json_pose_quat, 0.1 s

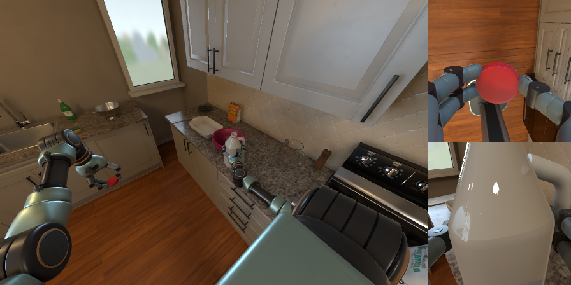R 568 -556 227, 81 -59 -3, -59 -81 0, 84, tips 0 -51 145, 12 50 146, -12 50 147. L 688 54 286, 1 -20 -98, -8 -98 20, 35, tips 0 26 145, 12 -25 146, -12 -27 147. Camera 124 -57 797, 61 -48 -63, -62 -78 0
{"right": {"position": [0.568, -0.556, 0.227], "rotation": [0.213, 0.684, -0.224, 0.661], "gripper": 0.084, "thumb": [0.000, -0.051, 0.145], "index": [0.012, 0.050, 0.146], "middle": [-0.012, 0.050, 0.147]}, "left": {"position": [0.688, 0.054, 0.286], "rotation": [0.101, 0.994, -0.041, 0.008], "gripper": 0.035, "thumb": [0.000, 0.026, 0.145], "index": [0.012, -0.025, 0.146], "middle": [-0.012, -0.027, 0.147]}}

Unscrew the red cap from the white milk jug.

{"right": {"position": [0.547, -0.598, 0.224], "rotation": [0.260, 0.666, -0.264, 0.647], "gripper": 0.069, "thumb": [0.000, -0.013, 0.139], "index": [0.012, 0.019, 0.143], "middle": [-0.012, 0.019, 0.143]}, "left": {"position": [0.686, 0.044, 0.288], "rotation": [0.099, 0.990, -0.098, 0.014], "gripper": 0.020, "thumb": [0.000, -0.006, 0.131], "index": [0.012, 0.000, 0.137], "middle": [-0.012, 0.003, 0.135]}}
